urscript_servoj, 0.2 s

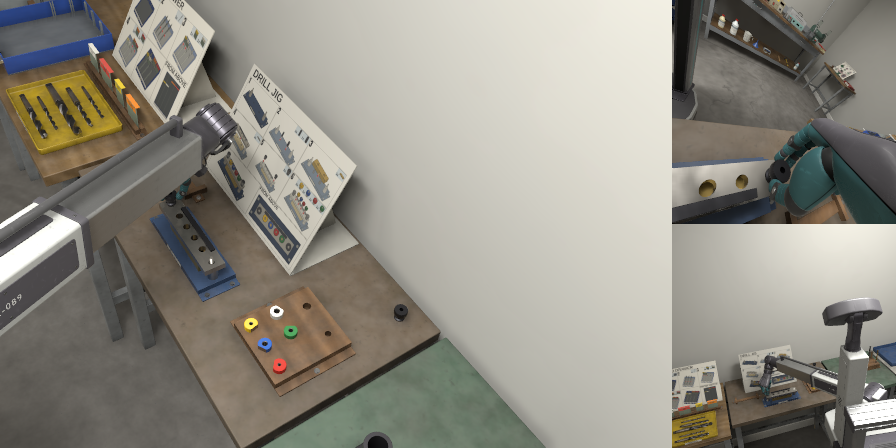R joints -38 82 284 34 -96 -112, 545 509 97, 0 0 -100, -86 52 0, 22, tips 14 28 122, 24 65 123, 6 66 122, -8 29 65, -17 31 56. Torso joints 704. Base. Camera 361 -523 1093, 36 59 -72, 89 -44 9
servoj([-0.6569, 1.4311, 0.284, 0.6014, -1.6772, -1.9505])
rq_move(194)
set_thumb([0.014, 0.028, 0.122])
set_index([0.024, 0.065, 0.123])
set_middle([0.006, 0.066, 0.122])
set_ring([-0.008, 0.029, 0.065])
set_little([-0.017, 0.031, 0.056])
set_torso([0.704])
set_base([0.000, 0.000, 0.0000])

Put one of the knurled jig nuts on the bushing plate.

servoj([-0.6376, 1.4207, 0.234, 0.6558, -1.3983, -1.5883])
rq_move(235)
set_thumb([0.017, 0.043, 0.117])
set_index([0.022, 0.054, 0.121])
set_middle([0.006, 0.060, 0.120])
set_ring([-0.008, 0.029, 0.063])
set_little([-0.017, 0.031, 0.057])
set_base([0.000, 0.000, 0.0001])
